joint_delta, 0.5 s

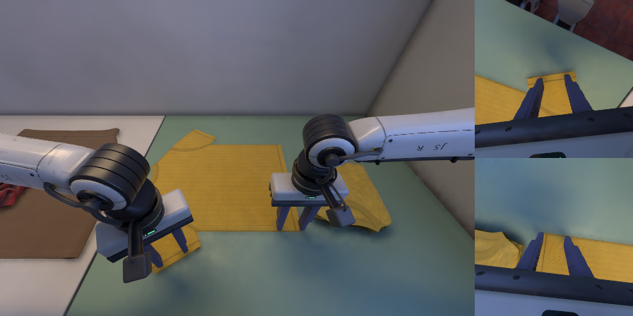R joints 100 35 -105 121 -88 78 -99, 359 -114 831, 0 -1 -100, -5 100 -1, 43. L joints 96 46 -101 140 -92 83 -52, 279 154 835, 0 0 -100, -56 83 0, 44. Torso joints 288. Base. Head 3 45. Camera 151 4 1260, 71 4 -71, 5 -100 0

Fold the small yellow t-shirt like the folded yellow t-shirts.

R487499491499482490503500 L480500484505466491517497 B500500500 E500500
